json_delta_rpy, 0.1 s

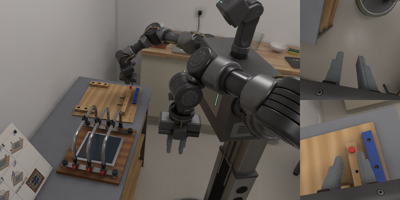R 360 -696 101, -17 -54 -83, -95 31 -1, 26. L 350 289 487, 0 0 -100, -97 24 0, 24. Base. Camera 561 814 1054, -18 -79 -58, -98 18 7

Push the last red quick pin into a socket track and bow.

{"right": {"position": {"x": -1.9, "y": -4.9, "z": -5.5}, "rotation": {"roll": -1.0, "pitch": 0.5, "yaw": 0.0}}}
